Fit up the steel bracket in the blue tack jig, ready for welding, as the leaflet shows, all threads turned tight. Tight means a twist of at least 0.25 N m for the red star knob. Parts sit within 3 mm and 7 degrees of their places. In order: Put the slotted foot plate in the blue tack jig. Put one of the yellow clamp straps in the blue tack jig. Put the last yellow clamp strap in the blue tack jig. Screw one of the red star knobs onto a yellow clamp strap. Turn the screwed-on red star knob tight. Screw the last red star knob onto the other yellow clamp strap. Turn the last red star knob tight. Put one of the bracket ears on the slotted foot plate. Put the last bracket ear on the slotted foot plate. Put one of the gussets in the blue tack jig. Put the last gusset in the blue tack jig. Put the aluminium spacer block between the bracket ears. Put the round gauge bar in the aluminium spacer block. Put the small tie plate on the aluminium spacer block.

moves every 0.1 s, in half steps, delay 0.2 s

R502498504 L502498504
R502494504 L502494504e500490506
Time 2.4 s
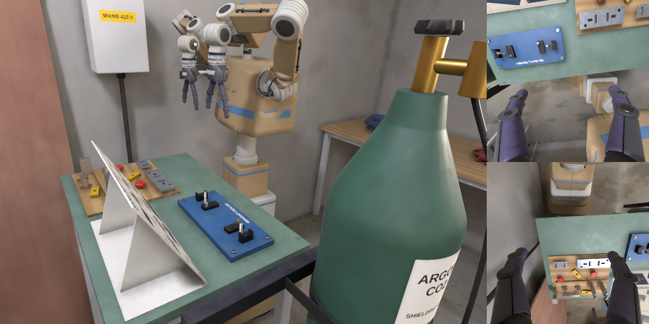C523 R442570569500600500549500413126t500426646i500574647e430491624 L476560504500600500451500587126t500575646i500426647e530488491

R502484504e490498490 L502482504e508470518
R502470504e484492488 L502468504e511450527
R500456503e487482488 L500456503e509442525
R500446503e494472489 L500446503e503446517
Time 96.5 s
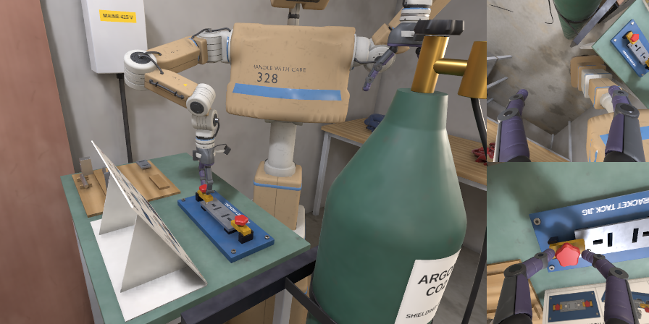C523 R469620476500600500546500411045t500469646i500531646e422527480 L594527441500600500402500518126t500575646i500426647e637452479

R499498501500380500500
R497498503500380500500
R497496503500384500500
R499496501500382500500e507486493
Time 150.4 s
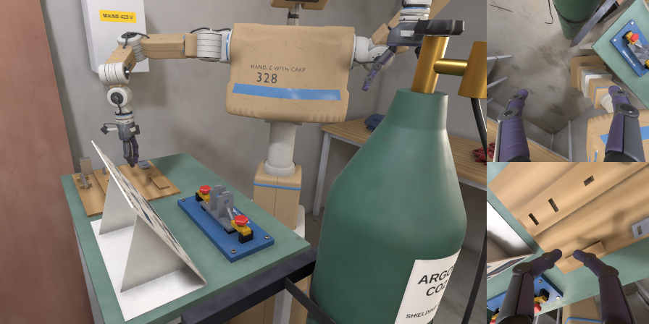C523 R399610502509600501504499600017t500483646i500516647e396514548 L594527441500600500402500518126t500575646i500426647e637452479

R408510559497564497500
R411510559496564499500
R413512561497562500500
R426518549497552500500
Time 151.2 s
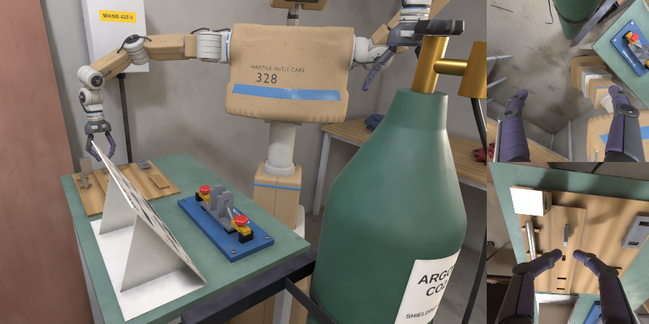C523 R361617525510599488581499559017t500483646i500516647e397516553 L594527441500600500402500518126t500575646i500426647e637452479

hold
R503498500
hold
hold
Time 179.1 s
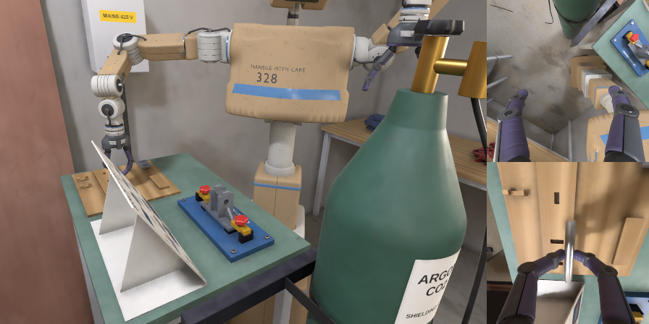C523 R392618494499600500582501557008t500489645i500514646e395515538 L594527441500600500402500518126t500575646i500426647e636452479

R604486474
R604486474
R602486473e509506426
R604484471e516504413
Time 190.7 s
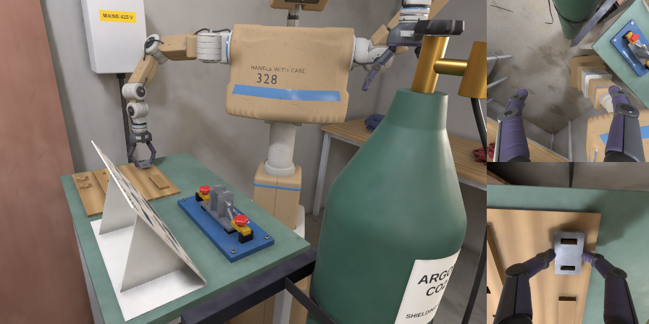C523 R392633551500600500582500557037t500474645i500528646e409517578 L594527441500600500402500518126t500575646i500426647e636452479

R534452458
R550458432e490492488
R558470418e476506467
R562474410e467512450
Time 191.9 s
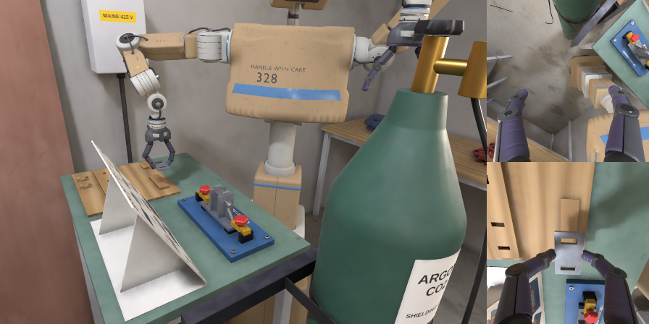C523 R424615506499600500582501557037t500474645i500528646e395515544 L594527441500600500402500518126t500575646i500426647e636452479

R578474426e531492359
R583474427e545486361
R586474430e558480368
R587474431e566476381
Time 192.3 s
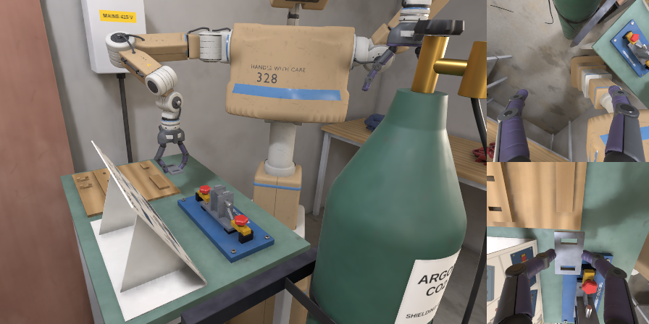C523 R440610489499600500582501557037t500474645i500528646e398515513 L594527441500600500402500518126t500575646i500426647e636452479

R586472432e575478397
R586472432e577480413
R589474432e578484423
R587474431e582484434
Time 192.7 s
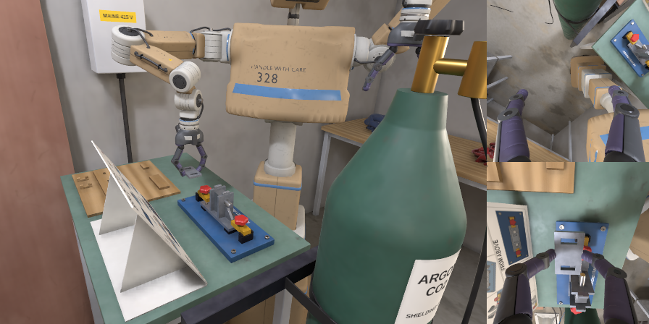C523 R459605474499600500582500557037t500474645i500528646e412510487 L594527441500600500402500518126t500575646i500426647e636451480

R583476432e576486445
R575488441e575494455
R565502451499498499500
R537514472
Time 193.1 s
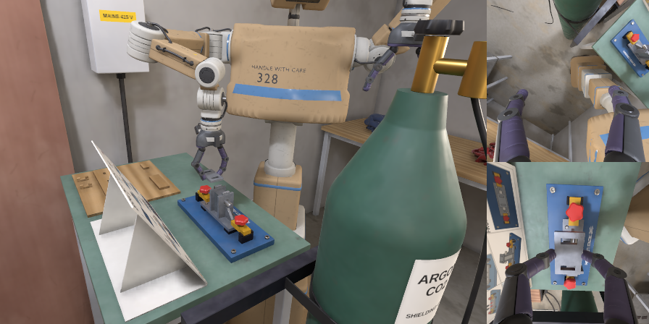C523 R477600459500600500582500557037t500474645i500528646e430507472 L594527441500600500402500518126t500575646i500426647e636452480

R511520491499500499500
R499514501
hold
hold
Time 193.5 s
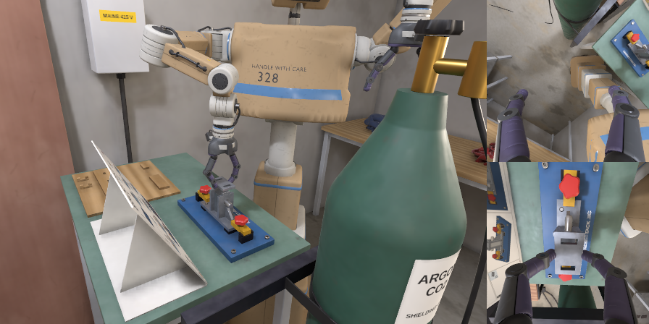C523 R484604453500600501582500557037t500474645i500528646e439509467 L594527441500600500402500518126t500575646i500426647e637451479

hold
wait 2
R497496503
R496496504
hold
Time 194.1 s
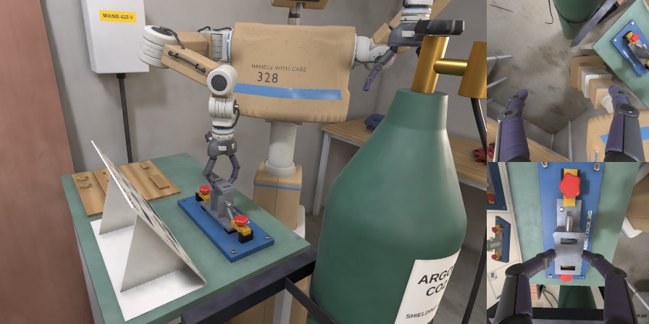C523 R484604453500600500582500557037t500474645i500528646e439510467 L594527441500600500402500518126t500575646i500426647e637451479

hold
hold
R499500501
R499502501
R500504503
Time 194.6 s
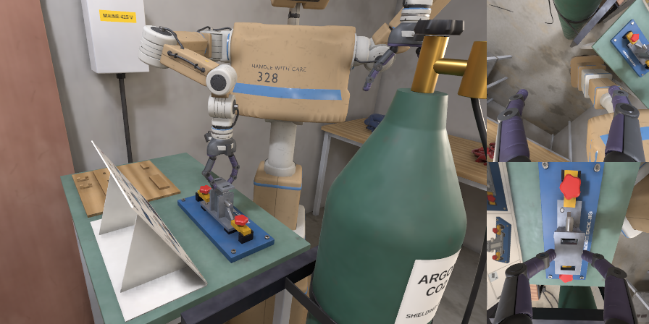C523 R484604453500600500582500557037t500474645i500528646e439510467 L594527441500600500402500518126t500575646i500426647e637451479

R500506503
R500508503
R500510503
R499510501
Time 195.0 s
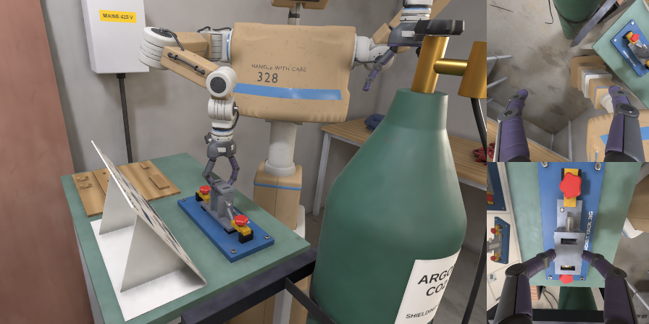C523 R484606453500600500582500557037t500474645i500528646e439511467 L594527441500600500402500518126t500575646i500426647e637451479

R499510501
hold
hold
R499498504
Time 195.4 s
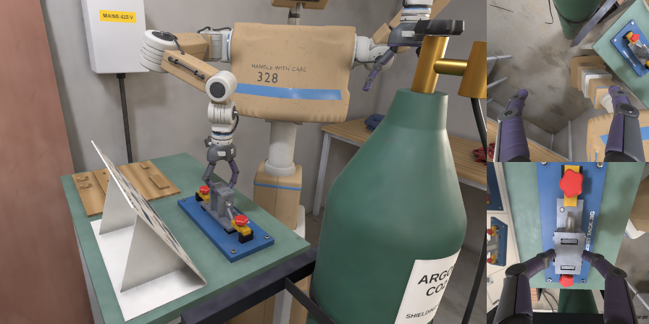C523 R484609453500600500582500557037t500474645i500528646e439513467 L594527441500600500402500518126t500575646i500426647e637451479

hold
Rt500522492i500465486
Rt500508498i500487497
R500496503t500499500i500501500
Rt500497500i500503500
R500494503t500496500i500505500
R499486501t500493500i500506500
R499474501i500504500
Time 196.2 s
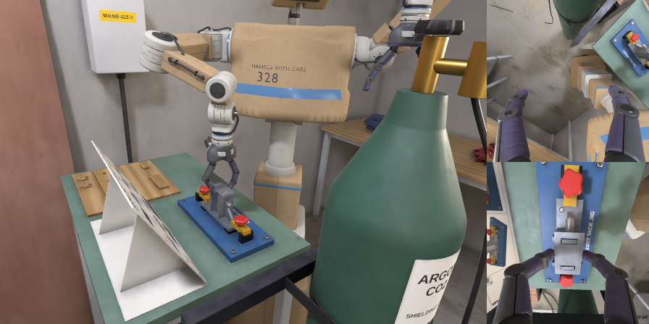C523 R484609453500600500582500557042t500471646i500530647e439513467 L594527441500600500402500518126t500575646i500426647e637451479

R499456504
R496438507e490452505
R484428523e481430515
R470428543e468432525
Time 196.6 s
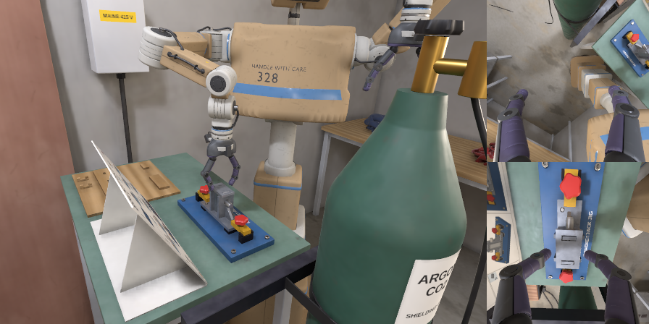C523 R484603453500600500582500557053t500465646i500535646e438509467 L594527441500600500402500518126t500575646i500426647e637451479

R458454565e453462533
R448480575
R447494574
R457498564
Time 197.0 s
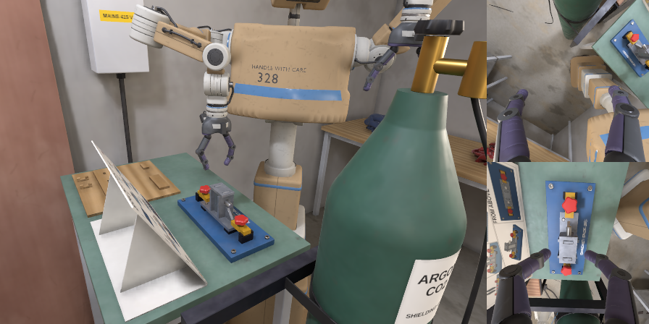C523 R478590461500600499582500557054t500464646i500535646e431497472 L594527441500600500402500518126t500575646i500426647e637452480

R470498546
R483498530
R493498513
hold
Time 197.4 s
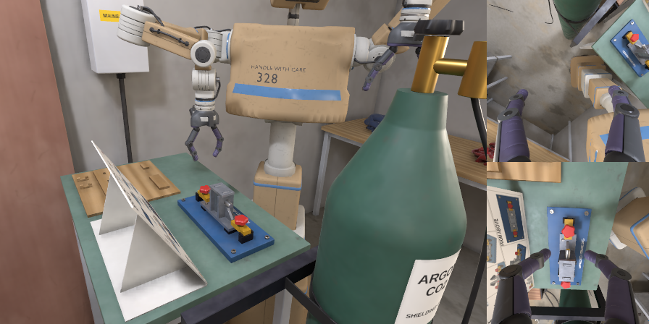C523 R469590474501600499582500557054t500464646i500535646e421497479 L594527441500600500402500518126t500575646i500426647e637452480

hold
hold
hold
hold
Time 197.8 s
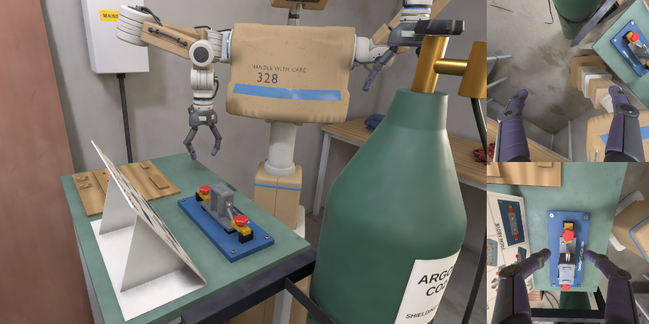C523 R468590476500600500582500557054t500464646i500535646e420497480 L594527441500600500402500518126t500575646i500426647e637452479

hold
R500498503
hold
hold
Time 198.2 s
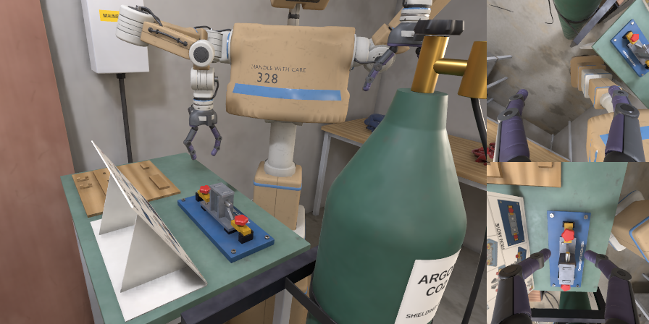C523 R468590476500600500582500557054t500464646i500535646e420497480 L594527441500600500402500518126t500575646i500426647e637452480

hold
hold
hold
hold
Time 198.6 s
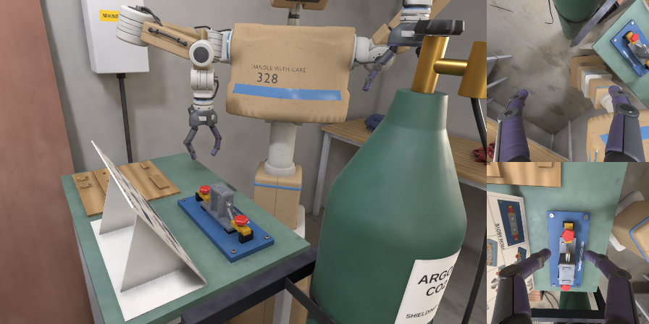C523 R468590476500600500582500557054t500464646i500535646e420497480 L594527441500600500402500518126t500575646i500426647e637452480

done
